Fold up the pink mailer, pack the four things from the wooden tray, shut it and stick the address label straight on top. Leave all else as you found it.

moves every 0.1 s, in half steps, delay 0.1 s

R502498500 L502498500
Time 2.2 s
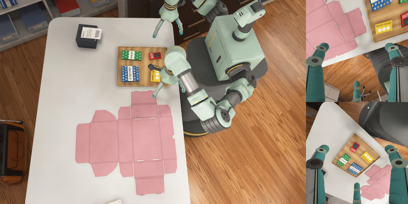C569 R535745448500600500521500402142t500418647i571541647m429541647e530712512 L535748367500600500478500598142t500582647i571459647m429459647e577708314

Lt500502499i502499499m498499499
Lt500510495i509495495m491495495
Lt500519488i517490489m483490489
Lt500522484i521488485m479488485
Lt500518485i516491486m484491486
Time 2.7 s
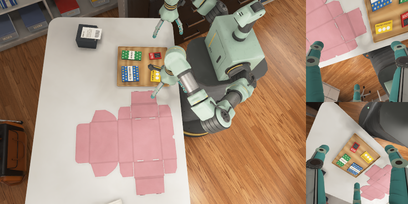C569 R535745447500600500522500402142t500418647i571541647m429541647e530712512 L535748367500600500478500598142t500600635i587450637m413450637e577708314

Lt500509491
Lt500503497i504498496m496498496
hold
hold
Rt500498499i502501499m498501499
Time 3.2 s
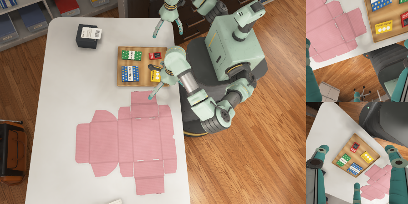C569 R535745447500600500522500402142t500418647i571541647m429541647e530712512 L535748367500600500478500598142t500609627i596445628m404445628e577708314

Rt500490495i509505495m491505495
Rt500481488i517510489m483510489
Rt500476483i521512484m479512484
Rt500483485i517510486m483510486
hold
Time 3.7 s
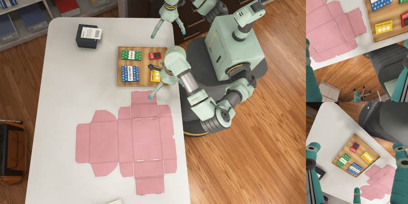C569 R535745447500600500522500402142t500396632i589551635m411551635e530712512 L535748367500600500478500598142t500609627i596445629m404445629e577708314

Rt500498497
hold
Rt500501501i499500500m501500500 Lt500499501i499500501m501500501
R472510498497492508500t500510509i491495506m509495506 L481508491501478508500t500491507i491505506m509505506
R422530496491480519500t500513510i489493508m511493508 L448524474503442518500t500488509i488507508m512507508
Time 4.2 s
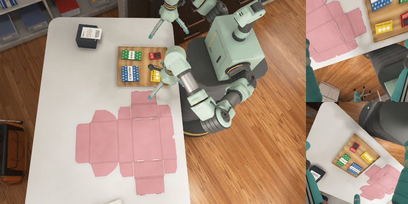C569 R534745447500600500522500402142t500393628i594555629m406555629e530712512 L535748367500600500478500598142t500608628i595445629m405445629e577708314

R376548493488470529500t500512510i489493509m511493509 L417540460508410529500t500489509i490506507m510506507
R350558491485464535500t500512508i490494508m510494508 L399550453514394533500t500488509i491505507m509505507
R342558491487462539500t500510507i488494509m512494509 L393552450520390535500t500489508i490506508m510506508
R342558491489462543500t500511507i488493508m512493508 L395552448524390534500t500488507i489506508m511506508
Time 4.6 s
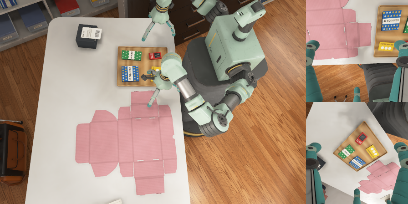C569 R514753446486599492538498407142t500409641i581547640m419547640e529719517 L521755361485599501436489576142t500593640i582453639m418453639e575718310

R344558493491462543500t500508504i489493505m511493505 L395550448530390534500t500490505i489506506m511506506
R344560493493462546500t500508502i489493502m511493502 L395550448536392535500t500492503i489506504m511506504
R344562493495464546500t500507501i490494501m510494501 L395552450542394535500t500494501i491505502m509505502
R342562491497464548500t500505500i489494500m511494500 L395552450548396536500t500495501i489507501m511507501e480606493
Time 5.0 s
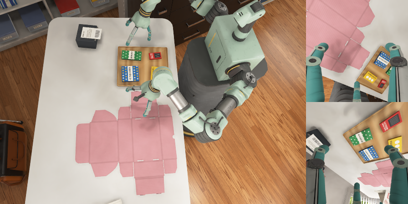C569 R488763444466592482557504418138t500421647i566538646m434538646e527730519 L502763352465594502408466521142t500580647i568461646m432460646e573732306

R342560491499466548500t500505500i489494500m511494500 L393554448552398534500t500495500i490506500m510506500
R342560491501468548500t500509500i489494500m511494500 L393554448558400534500t500493500i490506500m510506500
R344564491503470546500t500510500i489494500m511494500 L389558448562404535500t500491500i491505500m509505500
R346568491503472544500t500509500i489494500m511494500 L385564450566408535500t500491500i490506500m510506500
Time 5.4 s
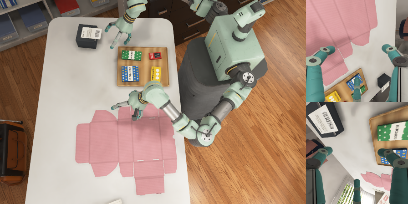C569 R461773442448581473569520430112t500430647i553530647m447530647e524742518 L483772344447585503423453457117t500572647i556468647m444468647e570749306

R352580489501478536500t500508500i489494500m511494500 L377580455558424528500t500491500i490506500m510506500
R360594492500486526500t500509500i489494500m511494500 L370598465545446521500t500492500i490506500m510506500
R392584492501494516500t500509500i490494500m510494500 L393590476527468514500t500492500i490506500m510506500
R438554498t500510500i490494500m510494500 L435560489t500491500i490506500m510506500
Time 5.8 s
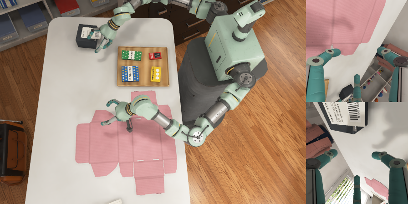C569 R436786440438571467572534439084t500442647i539523647m461523647e520755509 L462786336434575503455464418091t500560647i544475647m456475647e564765314

Rt500510500i490494500m510494500 L476524498504494504500t500490500i490506500m510506500
R498500500t500509500i490494500m510494500 Lt500490500i489506500m511506500
Rt500511500i490494500m510494500 Lt500491500i489506500m511506500
Rt500512500i496497500m504497500 Lt500489500i489506500m511506500
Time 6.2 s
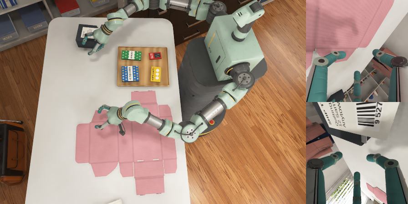C569 R431791440436570467571536440057t500454647i528516647m472516647e520757507 L457791335432573503460466415064t500548647i531482647m469482647e563768316

Rt500513500i496498500m504498500 Lt500488500i495503500m505503500
Rt500513500i498499500m502499500 Lt500487500i496502500m504502500
R504496500t500504498i494497498m506497498 L502496502t500487500
Rt500511496i484491493m516491493 L502492502t500496499i493504498m507504498
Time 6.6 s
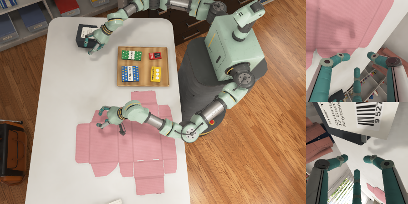C569 R430791439436570467571536439039t500470647i523513647m477513647e520757507 L456792335432573503460466415042t500533647i524486647m476486647e563768316

R504494500t500505499i496498499m504498499 Lt500489495i484509492m516509492
Rt500511497i491495496m509495496 Lt500497500i501500500m499500500
Rt500498502i509505504m491505504
Lt500502502
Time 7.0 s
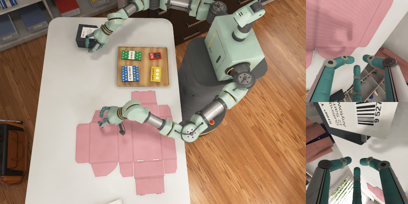C569 R430791440436570467571536439018t500479644i513507643m487508643e520757507 L456791336432573503460466415025t500525646i516491644m484491644e562767316

hold
hold
R504496500 B498505499
B496513497
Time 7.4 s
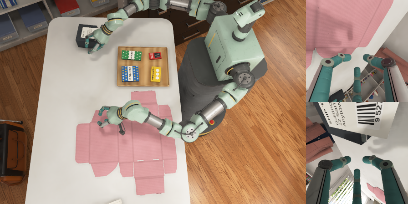C569 R430791439436570467571536439035t500474646i522513647m478513647e520757507 L456791336432573503460466415035t500526647i522488647m478488647e563767316

B493522495
B490530494
B487538493
L506498496 B484545491
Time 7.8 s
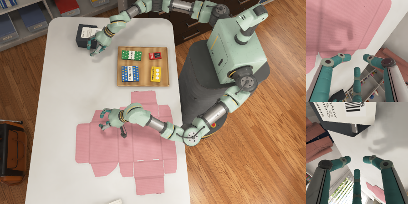C569 R436791433436570468570536438035t500474646i522513647m478513647e528757498 L460791329432573504459466416035t500526647i522488647m478488647e567767306

B482551489
B481557488
B480561487
B478565486
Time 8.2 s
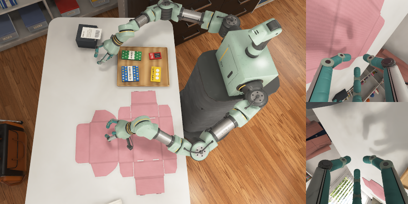C569 R448791420435569470568536436035t500474646i522513647m478513647e543757480 L470791315432573506456466417035t500526647i522488647m478488647e576767288

L502498498 B477567486
B477569486
B478569486
B478568486
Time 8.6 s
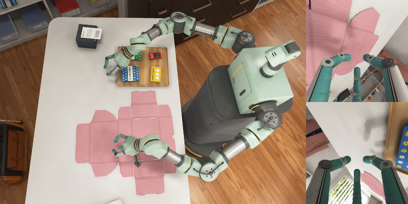C569 R463791401434569473565536433035t500474646i522513647m478513647e560757458 L480791296432573509453466419035t500526647i522488647m478488647e585767264

B478566486
B479562487
B480558488
B482552489
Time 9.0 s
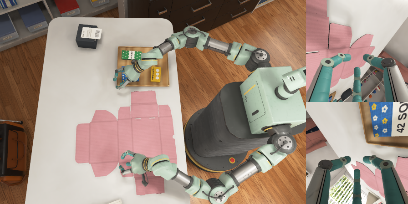C569 R477791383432570475563536431035t500474646i522513647m478513647e575757437 L489791277433573512449466421035t500526647i522488647m478488647e593767242

B484546490
B487539492
B489532494
B492524495
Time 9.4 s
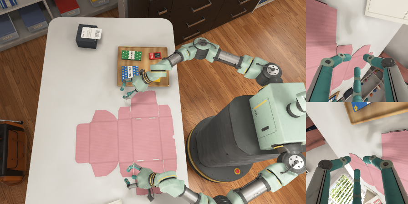C569 R486791370432570477561536429035t500474646i522513647m478513647e585757423 L495791264433573513447466422035t500526647i522488647m478488647e597767228

B495515497
hold
hold
hold
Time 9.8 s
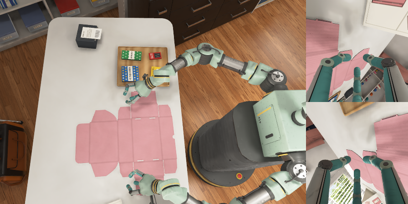C569 R488791366432570478560536429035t500474646i522513647m478513647e587757419 L497791260433573514447466422035t500526647i522488647m478488647e598767224

R494522500503500490500 L494522502497500490500 B500500500
R486544495508500478500 L486546497496500478500
R476566494510500469500 L476568498494500468500
R474572496510500469500 L474572502492500465500
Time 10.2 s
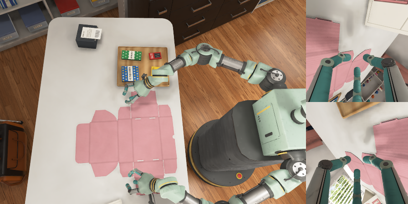C569 R487796367437575479563533429035t500474646i522513647m478513647e584757413 L496796260439578513444469423035t500526647i522488647m478488647e595766230

R484564499508500476500 L482562505494500475500
R498546502 L496544504
R510526503 L508524501
R516512503 L516508499
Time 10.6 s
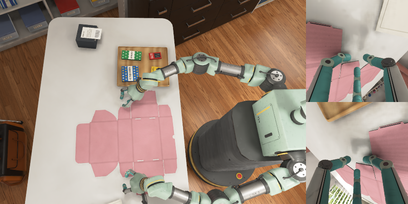C569 R484806367447583482567528431034t500474646i519512646m478513647e581758404 L492806261449586510440474424034t500526647i521488646m478488647e591764238

R518510501i505502501 L518506501i502498501
R522508502i507505502 L522506502i504497501
R534508504500496498500i509506502 L532504504500504498500i505496502
R548506505500492498500i510507503 L546504505500508498500i507495502
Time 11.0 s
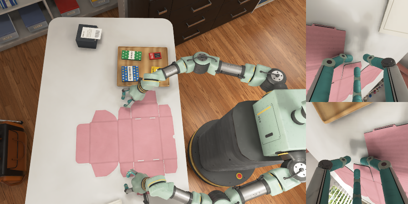C569 R486806367447583482567528431031t500474646i516509644m478513647e582758407 L495807261449586510440474424031t500526647i518491645m478488647e593766235

R566506507500486496500i512508504 L562504508500514498500i508494503
R582506506500482496500i513509504 L578504510500518498500i509493503
R594508507502480494500i514509504 L587504510500522498500i509493503
R598508507502478494500i515509504 L591504511500522496500i510492503
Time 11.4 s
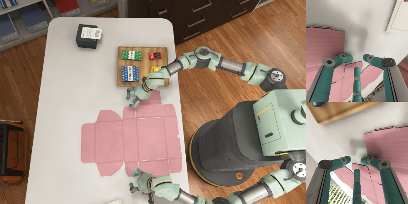C569 R496806367450584479572527437032t500474646i517510645m478513647e587758418 L504807262451586514434474429032t500526647i518490645m478488647e598768225

R600510509502478494500i515510504 L591504511500522496500i511492503
R600510509502476494500i516510504 L591506511500522496500i511493503
R600510509503476492500i516510504 L591506511498524496500i512494503
R600510509503476492500i517510504 L593506511498524496500i512494503
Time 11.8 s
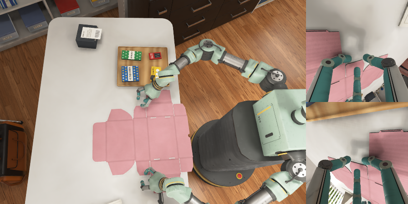C569 R511806368455585474580526447033t500474646i519512645m478513647e593758430 L519806264454587519426475438034t500526647i520487646m478488647e605770216

R598512507503478492500i517509504 L593508513498524496500i512494503
R596512507504478494500i516508504 L589508512500522496500i512494503
R582512506504482494500 L576508509500518496500i512493504
R564512507502486494500 L560508506500514496500i512492504
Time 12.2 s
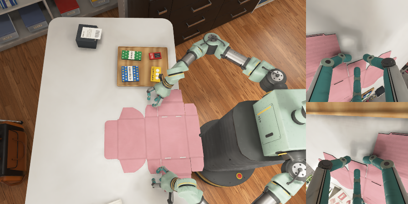C569 R526806369461587471587525458035t500474646i522512645m478513647e599757438 L533806266458588524418475448034t500526647i521489646m478488647e612770208

R540512505i516510505 L538506505
R522508504i516511505 L520504501i513491504
R506492502 L502488502i513490504
R496474502i516513505 L492470499i514490504
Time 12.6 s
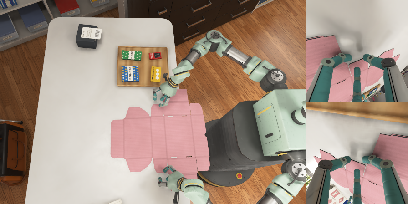C569 R532806369464588470590524462034t500474646i522510646m478513647e601757440 L538806267460588526415476452034t500526647i521489646m478488647e613770207

R494474500i516512504 L492470501
R496482500i512509502 L496478500
Ri505504501 Li495503499
R502494500i501501500 Li490506497
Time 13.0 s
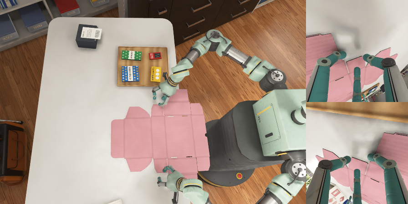C569 R531803369465588470590523462045t500474646i534521650m478513647e600755439 L537803267461588526415477453044t500526647i534480650m478488647e612768207

Ri497498499 Li490506497
Ri495497499 Li494504498
Ri490493498
Ri491494497
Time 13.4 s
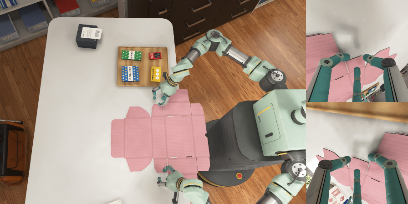C569 R531803369465588470590523462043t500474646i531519649m478513647e600755439 L537803267461588526415476452036t500526647i524486647m478488647e612768207

R504496500i493495498
hold
hold
hold
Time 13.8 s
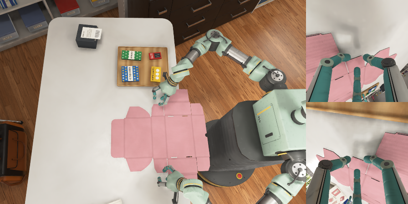C569 R531803369464588469590523462036t500474646i523513647m478513647e600755439 L537803267461588526415476452036t500526647i523487647m478488647e612768207

R502496500 L504496498
R502490500e498490498 L504490498e498500506
R502478500e498480498 L502478498e496488506
R502464500e498464498 L502464500e496470506
R502450500e496454496 L502450500e496454504
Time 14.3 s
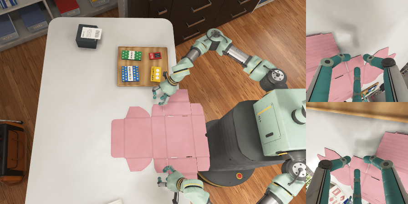C569 R531800370464588469590523462036t500474646i523513647m478513647e600752439 L537800266461588526415476452036t500526647i523487647m478488647e612766207

R502436500e496444496 L502436500e494442504
R502436500e496446496 L502436500e494444504
R502444500e496452496 L502444500e494450506
R502448500e496454496 L504448500e496452506
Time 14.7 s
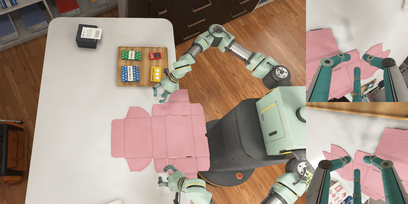C569 R531790370464588469590523462036t500474646i523513647m478513647e600743439 L537790266461588526415476452036t500526647i523487647m478488647e612757207

R502446500e496450496 L502446500e496450506
R502444500e496448496 L502444500e496448504
R504448500e496454496 L502450500e496454504
R504454500e496460496 L502456500e496458504
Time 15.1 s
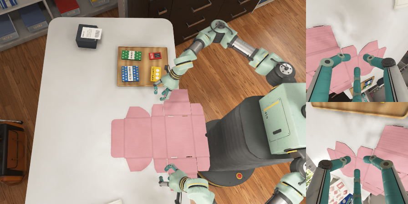C569 R531782370464588469590523462036t500474646i523513647m478513647e600735439 L537782267461588526415476452036t500526647i523487647m478488647e612748207

R502458500e496462496 L502458500e496460506
R502454500e496456496 L502454500e498456506
R502446500e496448496 L504444500e498450506
R502438500e496444496 L504438500e496444504
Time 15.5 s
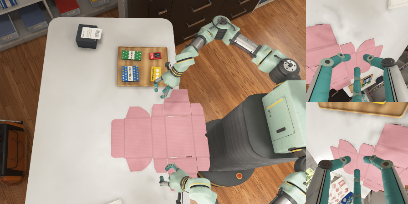C569 R531775370465588469590523462036t500474646i523513647m478513647e600727439 L537774266461588526415477452036t500526647i523487647m478488647e612741207

R502444500e496450496 L504444500e496448504
R502450500e496454496 L502450500e496452504
R502458500e496458496 L502458500e498458506
R502468498e496464496 L502468500e498466506
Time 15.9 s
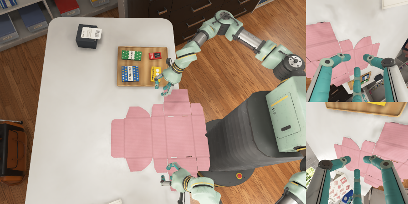C569 R531766370464588469590523462036t500474646i523513647m478513647e600719439 L537766267461588526415476452036t500526647i523487647m478488647e612732207

hold
hold
R504498500
hold
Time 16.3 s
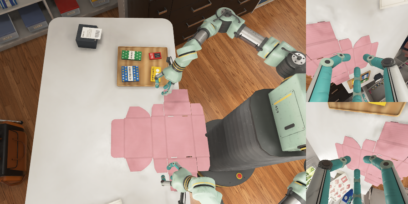C569 R531764370464588469590523462036t500474646i523513647m478513647e600716439 L537764267461588526415476452036t500526647i523487647m478488647e612730207

hold
hold
R512518469510486505500t500494500i506503500m494503500 L546512525506514502500t500507500i505497500m494496500
R521542435520470507500t500486500i512507500m487507500 L591530551514528503500t500515500i513493500m487492500
R529562408529458508500 L627546571520540505500t500520500i518490500m482489500
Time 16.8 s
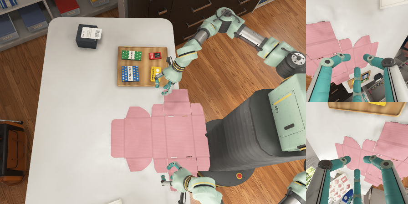C569 R531766368465589470591525466043t500470647i525515647m475514647e598717437 L540765269461588528414477455043t500530647i525485647m475486647e615733205

R531566398531454508500 L637548574522542508500t500515500
R531566398531454508500 L639550576523542512500
R531566400532454506500 L639550580523542514500
R531568402530454506500 L638550582523540516500
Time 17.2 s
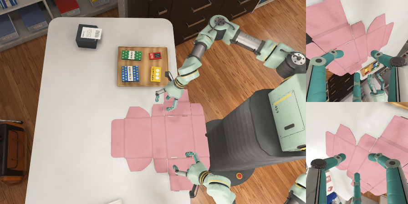C569 R536777351467592477594532495064t500460647i534520647m465520647e590719424 L562774281466581547407476474078t500548647i541477647m459476647e627743200

R529568402530454504500 L638550582525540516500
R529574408528454504500 L638550582525538518500
R526580416526458502500 L639552580527538520500
R520594439518470501500 L632560582526534522500
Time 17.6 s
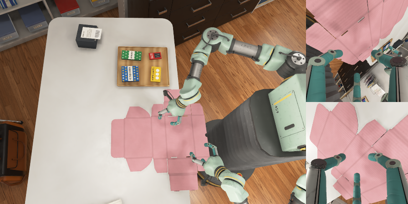C569 R541790336470594485591533526064t500460647i534520647m465520647e583722407 L585782295471571564405469491079t500548647i541476647m459476647e639754198

R513600465510482501500 L618576583528528522500
R507576486 L584600580529514518500e582586532
R504540498 L545620575529500514500e575592547
L483606563525482512500
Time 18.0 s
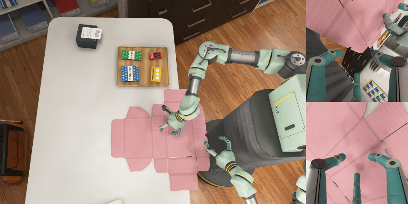C569 R543805329472595488587531537064t500460647i534520647m465520647e582729400 L602796309474556578409459498079t500548647i541476647m459476647e653768203

L436578548519472509500
L432540529512474507500
hold
hold
